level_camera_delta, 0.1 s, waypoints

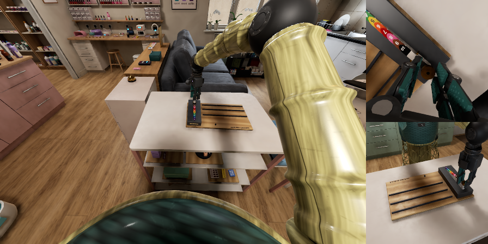R 86 481 748, 0 100 -1, -36 1 93, 30. Camera 577, 0 70 71, 100 0 0

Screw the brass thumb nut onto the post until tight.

R498500500500419501500
